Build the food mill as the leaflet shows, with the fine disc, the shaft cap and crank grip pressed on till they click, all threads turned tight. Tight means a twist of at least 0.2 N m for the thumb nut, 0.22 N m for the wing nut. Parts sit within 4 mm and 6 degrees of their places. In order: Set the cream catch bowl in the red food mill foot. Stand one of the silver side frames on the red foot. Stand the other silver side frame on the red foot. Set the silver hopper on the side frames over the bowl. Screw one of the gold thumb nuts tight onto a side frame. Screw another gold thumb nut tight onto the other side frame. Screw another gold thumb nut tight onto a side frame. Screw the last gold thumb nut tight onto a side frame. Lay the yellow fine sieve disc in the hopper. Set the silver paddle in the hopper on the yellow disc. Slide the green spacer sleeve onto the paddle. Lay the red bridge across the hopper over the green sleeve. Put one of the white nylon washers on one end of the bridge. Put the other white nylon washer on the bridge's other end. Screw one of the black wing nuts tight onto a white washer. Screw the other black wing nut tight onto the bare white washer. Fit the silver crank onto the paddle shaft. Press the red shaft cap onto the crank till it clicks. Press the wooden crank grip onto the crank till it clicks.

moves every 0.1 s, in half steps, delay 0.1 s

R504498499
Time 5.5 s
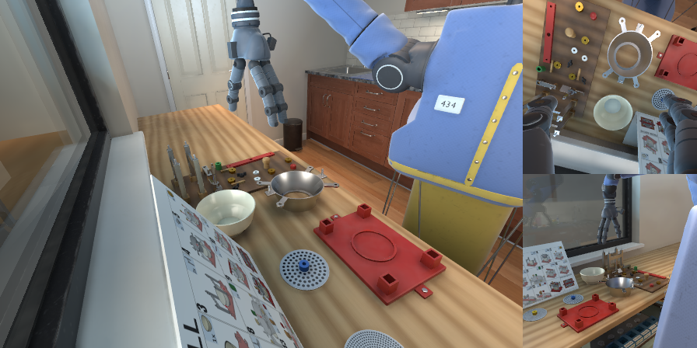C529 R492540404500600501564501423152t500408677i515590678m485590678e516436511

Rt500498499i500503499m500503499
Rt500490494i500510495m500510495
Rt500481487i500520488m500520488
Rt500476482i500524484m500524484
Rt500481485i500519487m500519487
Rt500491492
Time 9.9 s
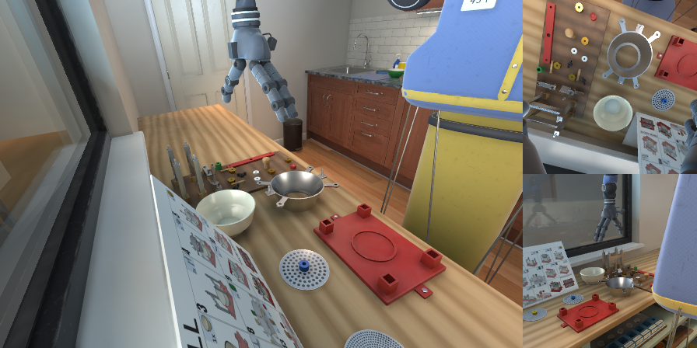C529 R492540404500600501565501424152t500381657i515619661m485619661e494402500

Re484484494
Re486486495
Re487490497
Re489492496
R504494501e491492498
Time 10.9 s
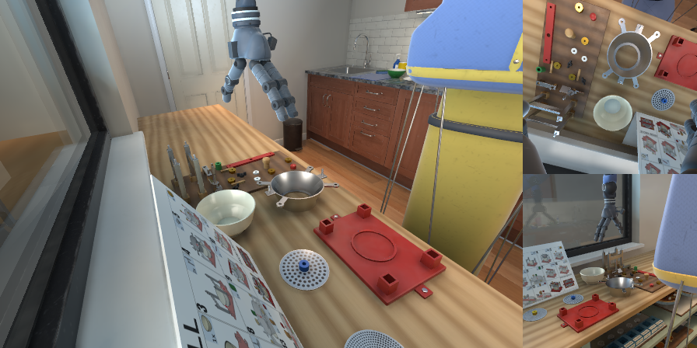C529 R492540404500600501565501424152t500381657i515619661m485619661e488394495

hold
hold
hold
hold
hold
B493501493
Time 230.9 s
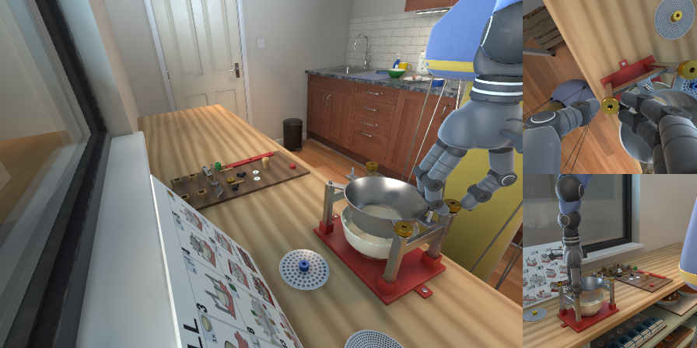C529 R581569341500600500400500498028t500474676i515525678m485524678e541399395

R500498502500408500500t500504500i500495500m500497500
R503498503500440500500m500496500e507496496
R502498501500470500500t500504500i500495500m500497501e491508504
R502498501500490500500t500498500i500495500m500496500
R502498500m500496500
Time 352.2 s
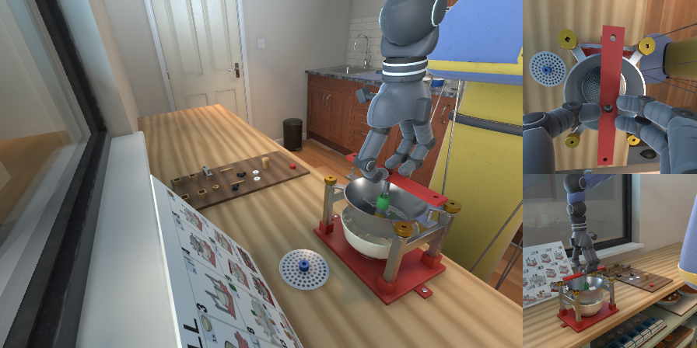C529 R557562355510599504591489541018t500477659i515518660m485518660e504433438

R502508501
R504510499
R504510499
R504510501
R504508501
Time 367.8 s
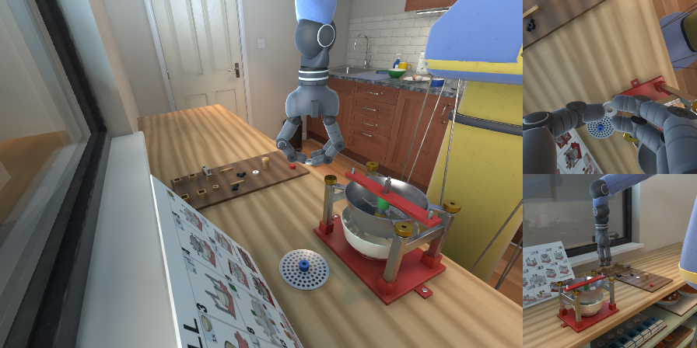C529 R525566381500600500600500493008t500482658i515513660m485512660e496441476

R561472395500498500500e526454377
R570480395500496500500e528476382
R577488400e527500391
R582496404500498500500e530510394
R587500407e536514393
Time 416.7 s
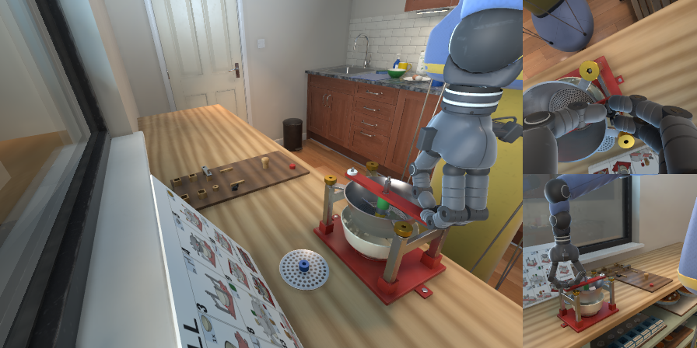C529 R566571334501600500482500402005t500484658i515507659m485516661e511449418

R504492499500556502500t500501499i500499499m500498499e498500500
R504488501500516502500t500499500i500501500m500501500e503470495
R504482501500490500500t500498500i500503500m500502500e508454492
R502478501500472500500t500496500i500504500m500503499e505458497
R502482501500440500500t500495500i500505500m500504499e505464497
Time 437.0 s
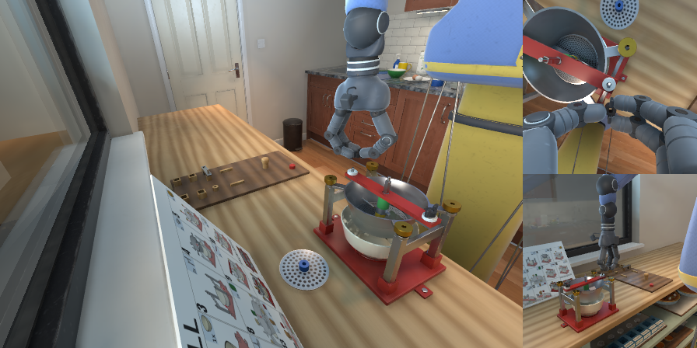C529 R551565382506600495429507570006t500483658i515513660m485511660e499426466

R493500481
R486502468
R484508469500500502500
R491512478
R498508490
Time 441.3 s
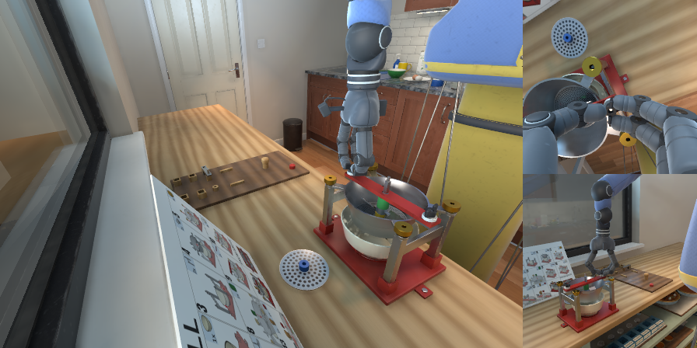C529 R547570376499600493516507599006t500484659i515512660m485512660e498436462

R500498500500594500500
R500500500500596500500
R500500500500596500500e500516492
R500498502500598500500
R500498502502600501500
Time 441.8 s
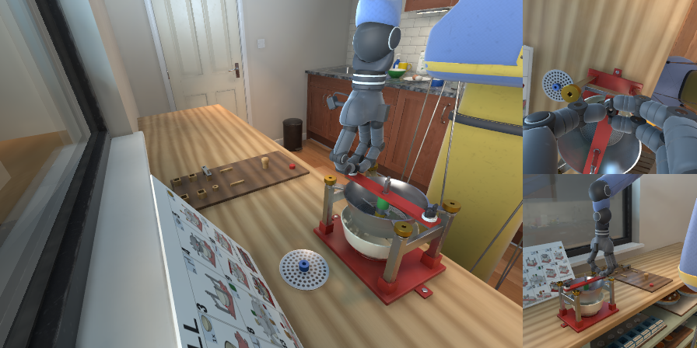C529 R547570375495600496584507553006t500484659i515512660m485512660e498440458

R500498502502600500500e503514485
R500500502500598500500
R501500504500598500500
R503500503500602500500m500496497e500520498
R503498503500602502500
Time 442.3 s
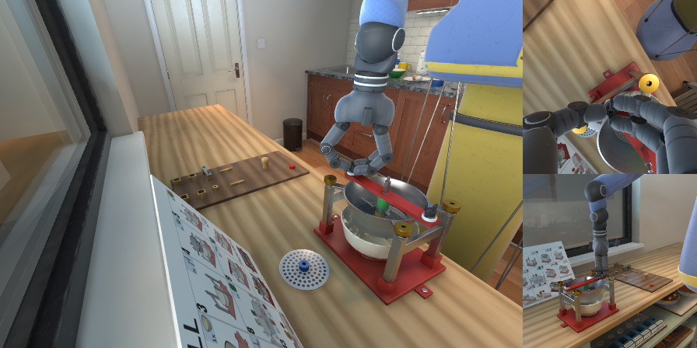C529 R546570376494600502594506468006t500484659i515513660m485512660e498444456

R505498503500602502500
R505500505500604500500e496522511
R505498503500602498500e497516515
R507498503500600500500e498486509
R507498503500600500500e498488511
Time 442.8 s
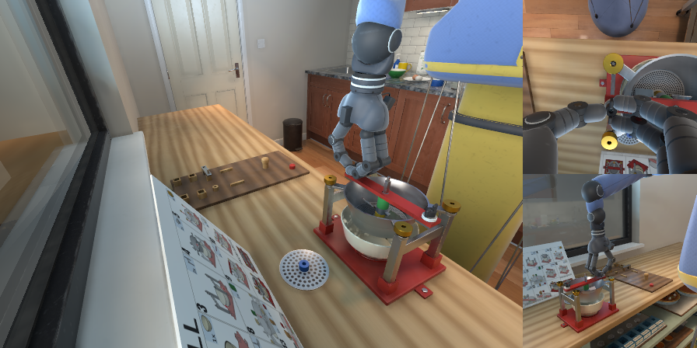C529 R546571376498600506531506405006t500484659i515513660m485512660e498447456

R507498503500602500500
R509500502500604500500e494528526
R508498500500600500500t500503499i500497499m500496499e493524524
R506494501500564500500t500501500i500499500m500499500e496504517
R506490499t500499500i500501500m500501500e498482509
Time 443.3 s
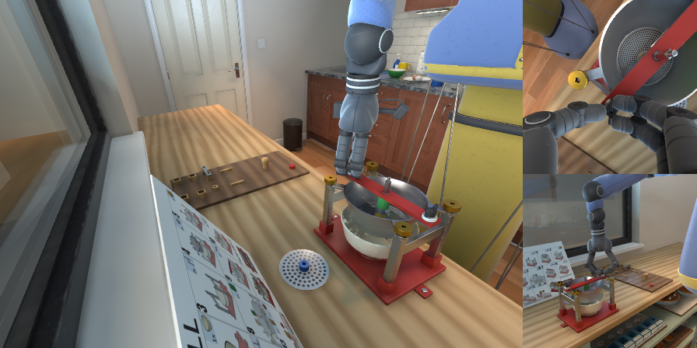C529 R547571377504600506445507417006t500484658i515513660m485512660e497449460

R506486499500494500500t500498499i500502499m500502499e504462493
R504476499500476500500t500496499i500503499m500503499e504456493
R504474499495446503500t500495500i500504500m500504500e501462506
R504480499489418505500t500494500i500508500m500508500e500472516
R502486500488402503500e500476518
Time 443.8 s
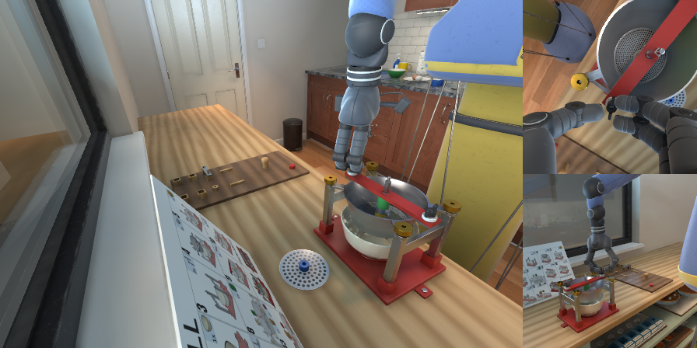C529 R547567377503600504451505413014t500480658i515516660m485516660e498440459

R500490498494402501500e500480510
R502498500500400500500e500486502
R501498498500400500500
R503498497500402500500e503480497
R504496499500404500500e500492502
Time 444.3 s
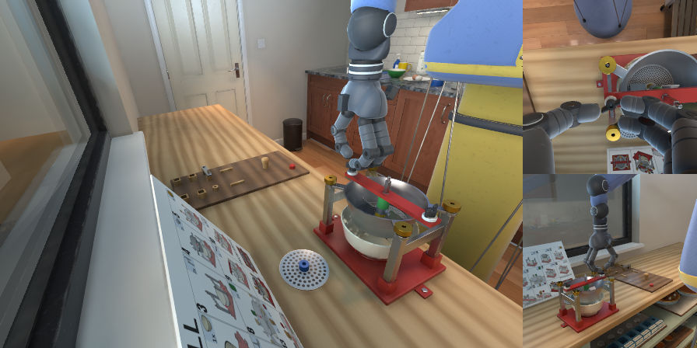C529 R547565376500600500537500407024t500476658i515523660m485523660e498435460

R504496499500402502500
R502498500500400500500
R502498500500398500500
R501498498500398500500
R504498499500396502500e504482493
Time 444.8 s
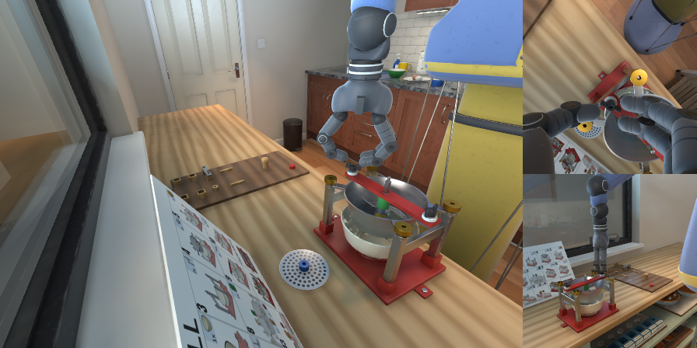C529 R547565376500600500595500470024t500476658i515523660m485523660e499432459

R504498499500398500500
R504502499500400500500e505480495
R502508500500402500500
R502514500500420500500t500507500i500495500m500495500
R504518499500448500500
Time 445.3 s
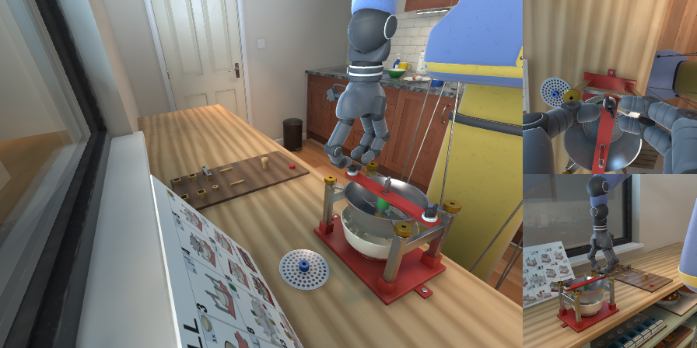C529 R547566376500600500582500558024t500476658i515523660m485523660e501427456

R504516499500476500500m500495500
R504506499500492500500t500503500i500495500m500495500
Rm500495500
Rt500497500i500495500m500495500
Ri500495500m500495500
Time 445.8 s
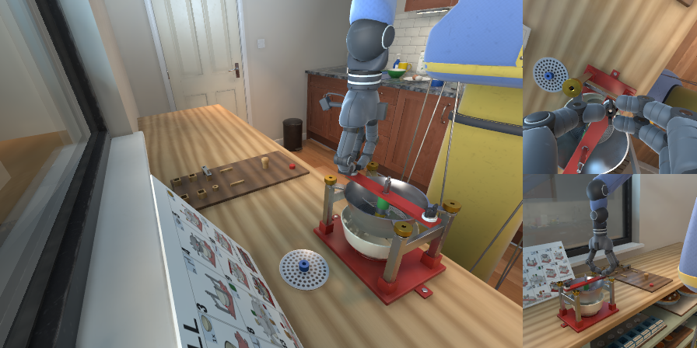C529 R547570376500600500565500576010t500483658i515516660m485515660e501428455

Ri500495500m500495500
R502498500500502502500i500495500m500500501
R502498500500518502500i500499500m500501500
R501498498500538500500t500503499i500499499m500498499e496508509
R501498498500566500500t500506498i500497498m500495497
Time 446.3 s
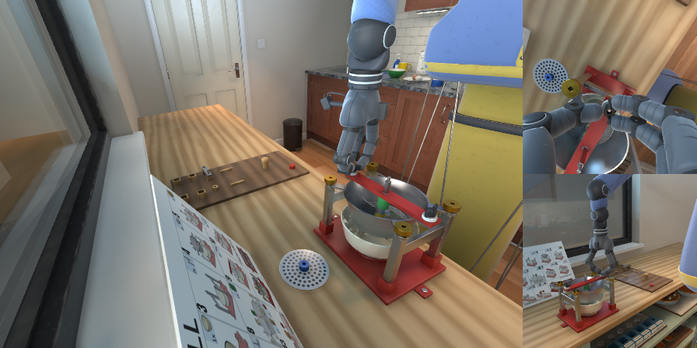C529 R547570376500600500569500573009t500480658i515511660m485512661e501429454

R502498500500588500500t500509496i500495497m500492496e493518514
R504498499500600500500m500492496
R504498499500602500500t500507497i500494497m500491496
R504498499500602500500e495526512
R504498499500602502500
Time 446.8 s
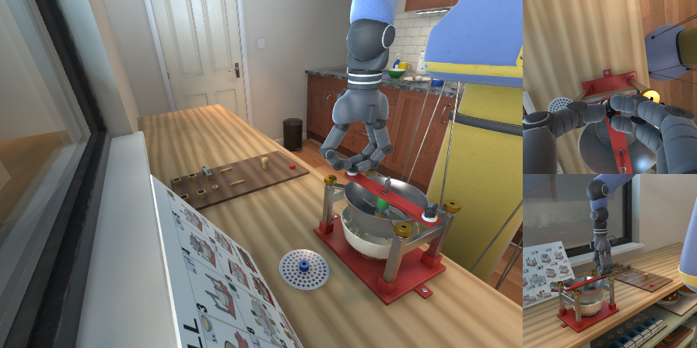C529 R547570376500600500600500506004t500484657i515509659m485512660e499433457

R504498499500602500500
R502498500500602500500e494526516
R502498500500602500500
R502498500500602500500e495522514
R502498501500604500500
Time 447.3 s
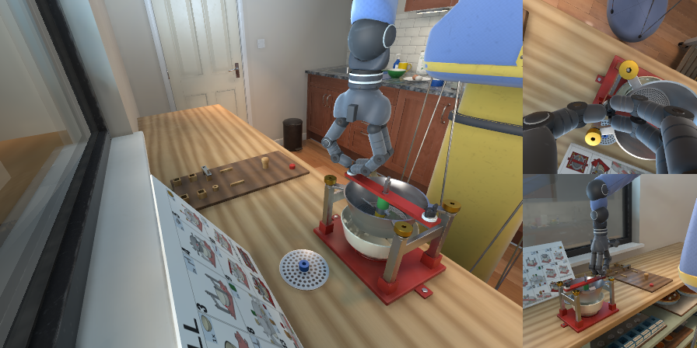C529 R547570376500600500566500425004t500484657i515509659m485512661e498439459

R502498501500602500500e495522515
R502500501500602500500
R504498501500602500500e496522511
R504498501500602500500
R504498501500598500500t500505498i500496498m500492496e496516511
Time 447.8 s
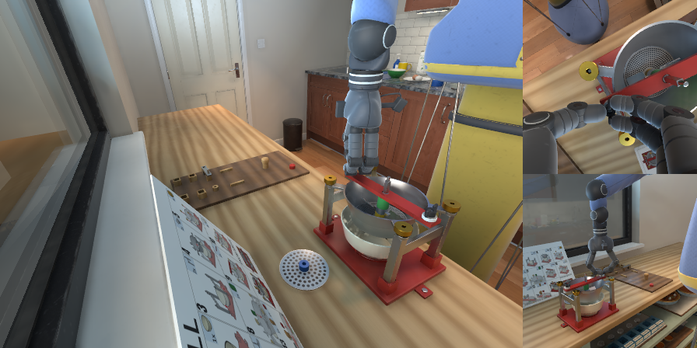C529 R547570376500600500480500402004t500484657i515509659m485512661e497444461

R504494501498564500500t500502499i500498499m500497498
R504490501t500499500i500501500m500501500
R504484501500494500500t500498500i500502500m500502500
R504478501500476500500t500496500i500503499m500502499
R504480501500446500500t500495500i500504499m500503499
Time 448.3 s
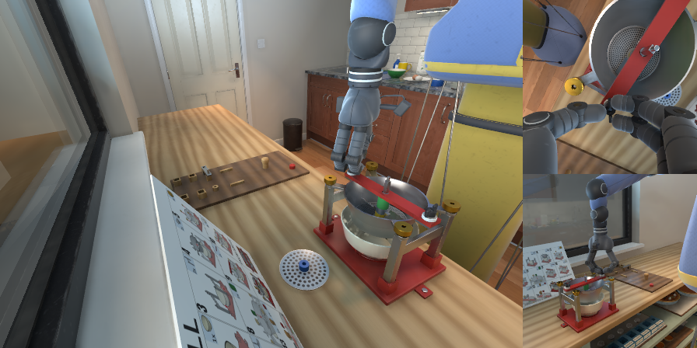C529 R547568376500600500440500420007t500483657i515511660m485514662e497445462

R502486501500418500500t500492500i500511500m500509499e502480501
R502492500500402500500t500495501e503478497
R501496498500400500500e502482500
R502498500500402500500
R502498500500402500500e502484500
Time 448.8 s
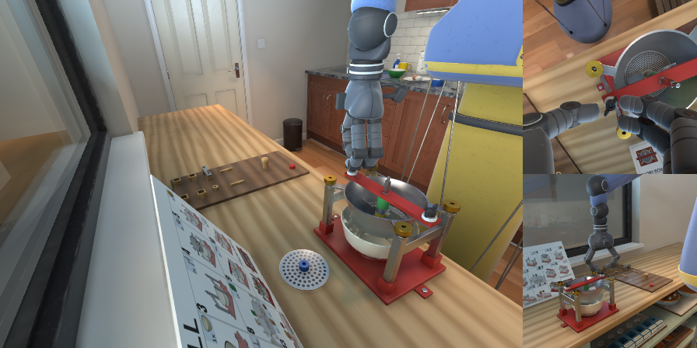C529 R547565376500600500505500400024t500475658i515522660m485523660e498440461

R502496500500402500500i500501500
R504498499500398500500
R502498500500398500500e503484497
R502498500500398500500
R501496498500398500500e503478497
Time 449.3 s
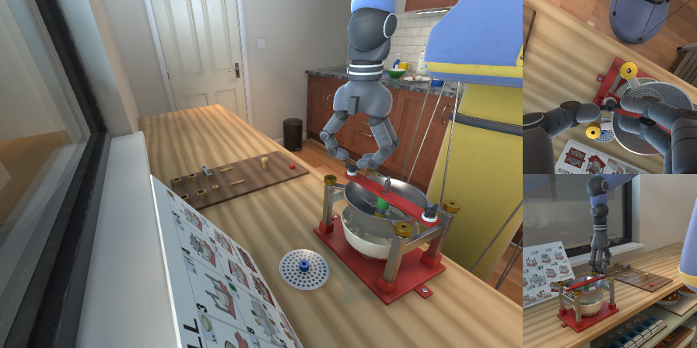C529 R547566377500600500581500442025t500475658i515523660m485523660e498435460

R504498499500396500500
R504496499500398500500e504482493
R504498499500398500500
R502504500500398500500e504482493
R504512499500400500500t500501500i500499500m500499500
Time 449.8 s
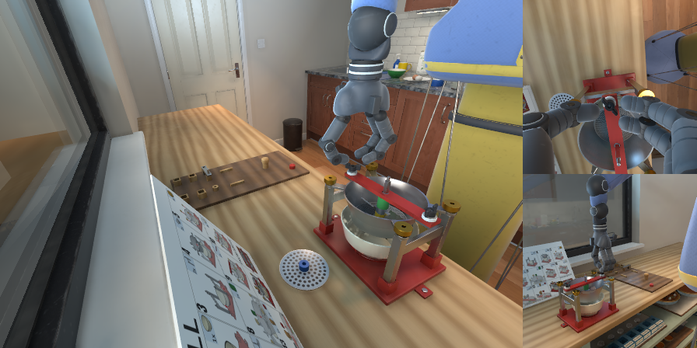C529 R547565376500600500595500530025t500475658i515523660m485523660e500430457

R504514499498422500500t500505500i500495500m500495500
R503516497498454500500
R502514500500480500500t500504500i500495500m500495500
Rt500503500i500495500m500495500
R504500501500498500500t500503500i500495500m500495500
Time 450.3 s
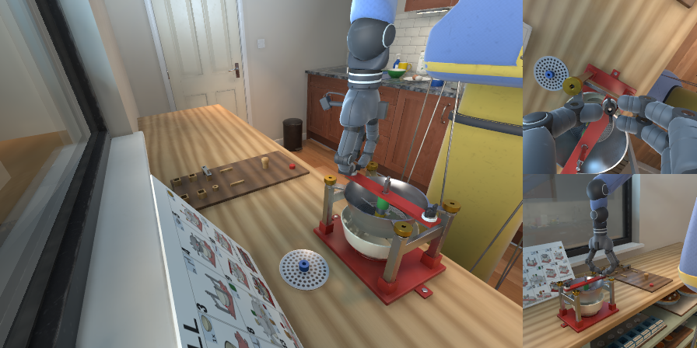C529 R547570376500600500563500577016t500480658i515518660m485519660e500429455

Rt500503500i500495500m500495500
Rt500499500i500495500m500495500
R504496499500504502500i500495500m500495500
R504498499500520502500i500495500m500500499
R504498499500540500500t500501500i500500499m500499499e497508507
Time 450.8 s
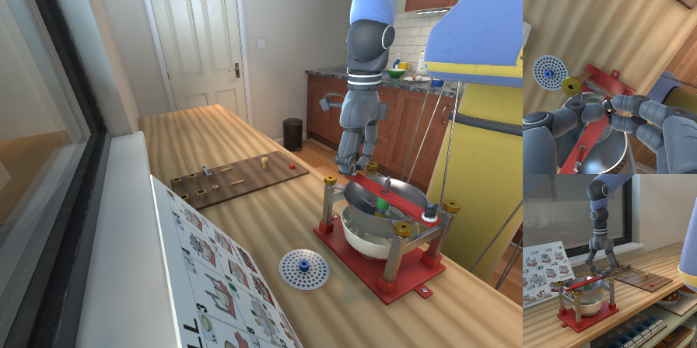C529 R547570376500600500563500577009t500481659i515511660m485513661e500430455

R501498498500568500500t500505498i500499499m500496498
R501498498500590500500t500508497i500497498m500493497
R502498500500602500500t500508495i500495497m500491495e493526514
R502498500500604500500t500507496
R504498499500602502500t500507496i500494497m500490495e494522510
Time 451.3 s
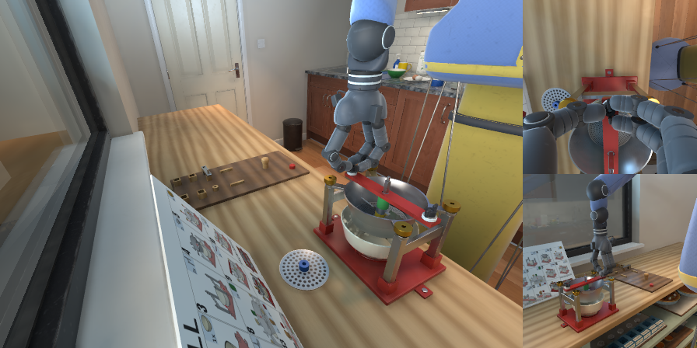C529 R547570376500600500597500525005t500483658i515509659m485513661e499433457

R504498499500604500500t500507497
R504498499500604500500e494522516
R502498500500604500500
R502498501500604500500e498522509
R502498501500604500500
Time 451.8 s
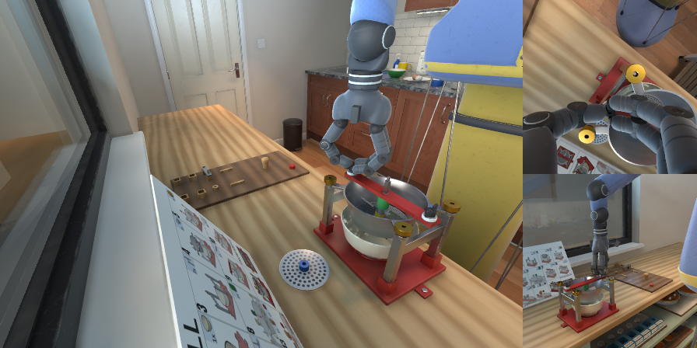C529 R547570376500600500578500438004t500484658i515508659m485513661e498439459

R504498501500600500500
R504498501500598500500e496522511
R504498501500598500500
R504498501500600500500
R504498501500598500500e495520515
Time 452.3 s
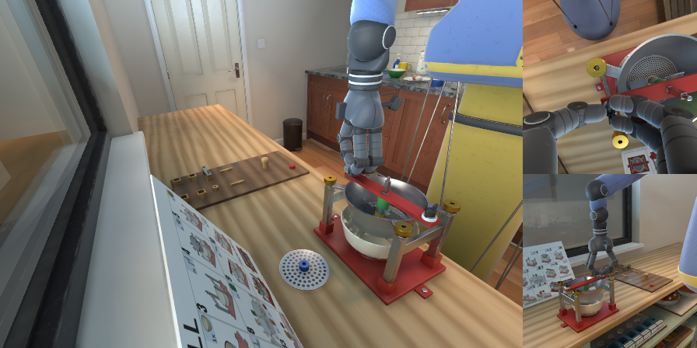C529 R547570376500600501499501400004t500484658i515509659m485513661e497444460

R504498501498596500500t500506498m500491496
R504494501499568502500t500503499i500497499m500496498
R504490501t500499500i500501500m500500499
R504484501500498500500t500498500i500502500m500501500e502474500
R504480501500480500500t500496499i500503499m500502499e503446497
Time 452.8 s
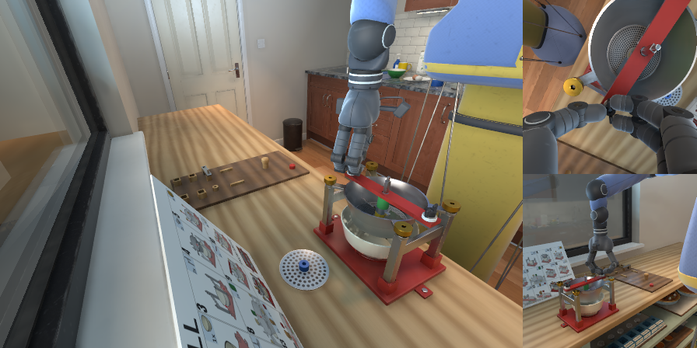C529 R547569376500600500438500422005t500484658i515510660m485514662e497448462

R504478501500452500500t500495500i500503499m500503499e506444492
R504484501500422500500t500492500i500511500m500509499e505462497
R502490500500404500500t500495501i500511501e504474499
R500496500500402500500m500505500e502482501
R500496498500404500500
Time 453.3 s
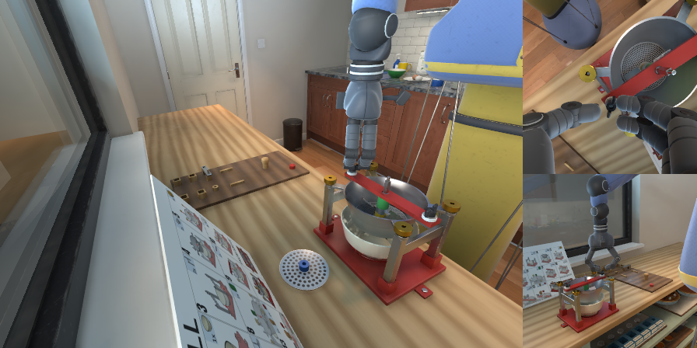C529 R547566377500600500484500401022t500476658i515519660m485522660e498436460

R501496498500404500500i500501500
R504498499500404500500e499500504
R504498499500402500500
R502498500500400500500
R502498500500398500500
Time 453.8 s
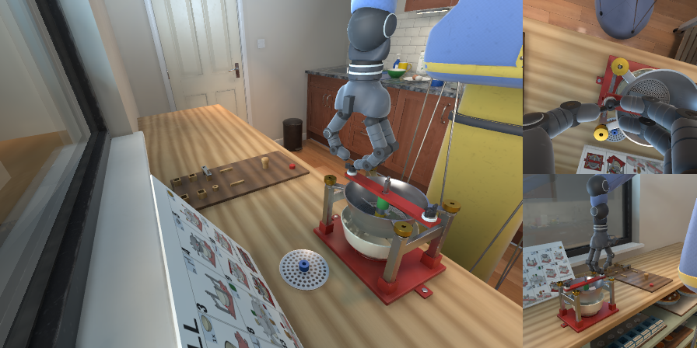C529 R547566376500600500565500424025t500475659i515523660m485523661e499434459

R504498499500398502500e503480495
R504498499500396502500
R504496499500396500500e506476492
R503498497500398500500
R502500500500398500500
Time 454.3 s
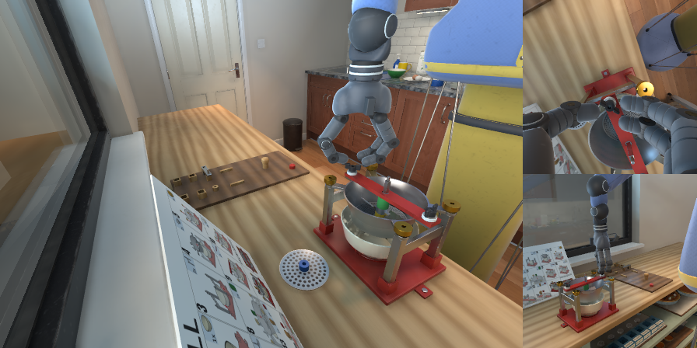C529 R547566376500600500600500507025t500475659i515523660m485523661e500429457

R502508500500400500500e504488493
R502514500500414500500t500505500i500495500m500494500
R504518499500444500500
R504516499500470500500t500505500i500495500m500494500
Rt500503500i500495500m500494500
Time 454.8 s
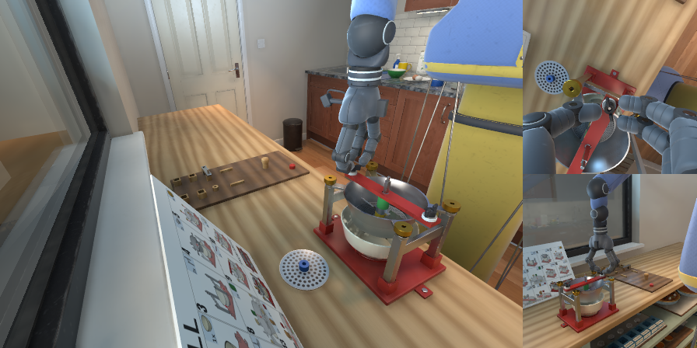C529 R547569376500600500566500575018t500479659i515520660m485519661e501426454

Rt500503500i500495500m500494500
Rt500503500i500495500m500494500
Rt500499500i500495500m500499499
R504498499500508500500i500495500
R504498499500524500500i500495500
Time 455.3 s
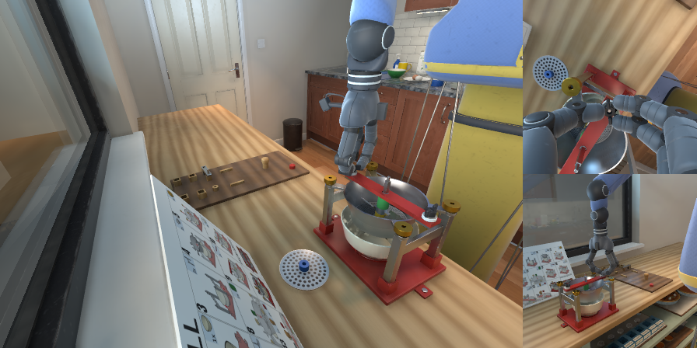C529 R547570376500600500563500578009t500482659i515512660m485514661e501427454

R504498499500548502500t500503499i500499499m500496499
R504498499500576502500t500506498i500499498m500494498e495518505
R503498497500596500500t500506497i500499498m500493497
R501498498500602500500t500506497i500498498e492524516
R502498500500602500500i500497498m500493496
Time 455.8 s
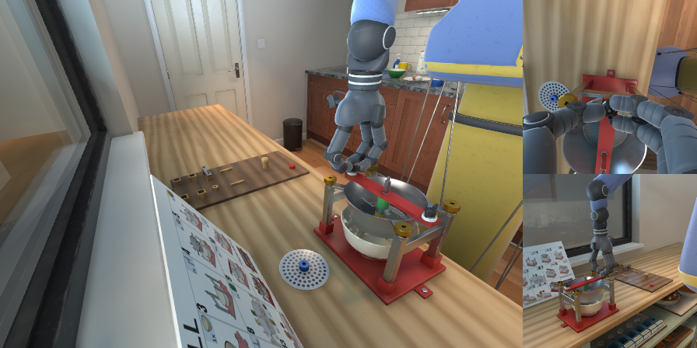C529 R547570376500600500593500537006t500483658i515509659m485514661e500430455

R504496499500602500500t500506497m500492496e496522509
R502498500500604500500t500507496i500496498
R504498499500602500500
R504498499500602500500t500507497i500495498m500490496e494524516
R502498500500602500500
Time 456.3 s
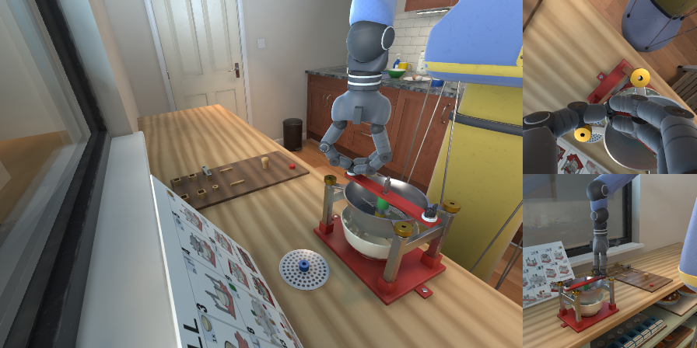C529 R547570376500600500586500448004t500484658i515508659m485514661e498436458

R502498500500604500500
R502498501500604500500m500490495e498522509
R502498501500604500500
R502498501500604500500
R502498501500604500500e498524509
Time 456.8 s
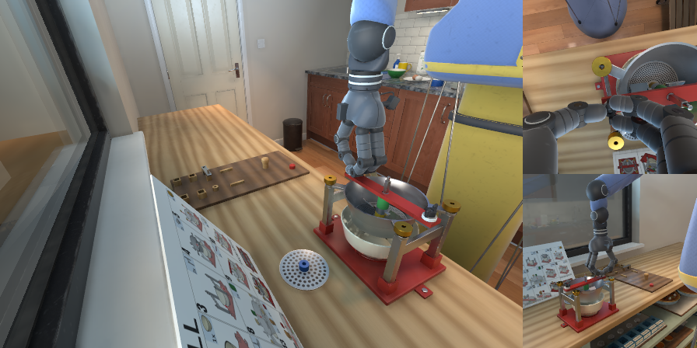C529 R547570376500600500511500401004t500484658i515508659m485513661e498441460

R504498501500602500500
R504496501500586500500t500504498i500496498m500494497
R502492501500546500500t500501500i500499500m500499500
R504488501500510500500t500499500i500501500m500501500
R504480501500486502500t500497499i500503499m500502499
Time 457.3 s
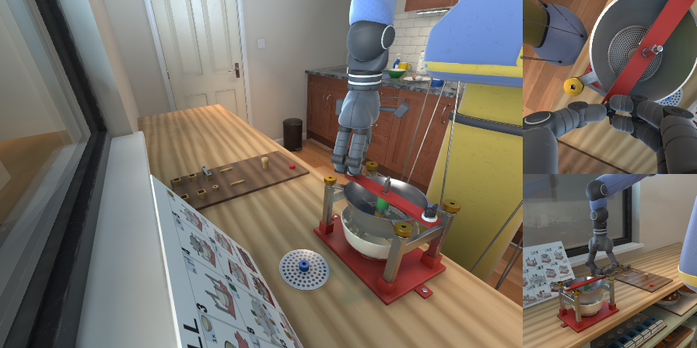C529 R547570376501600500439500421005t500484659i515509660m485514662e497446462

R504478501500466502500t500496500i500504499m500503499e500476502
R504482501500434500500t500494500i500509500m500506499e502474501
R502490500500410500500t500494500i500511500m500508499e502478501
R502494500500400500500i500509501m500505499e501482504
R502496500500400500500t500498500
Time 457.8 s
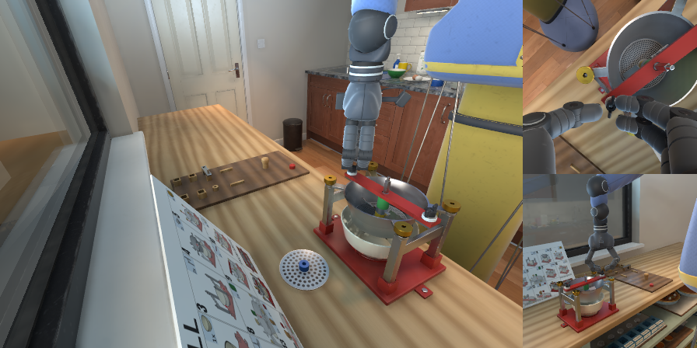C529 R547566377500600500477500403019t500478658i515518659m485521661e497441461

R502496500500402500500e503484497
R501498498500402500500
R502498500500402500500e503482497
R504498499500400500500
R504496499500398500500
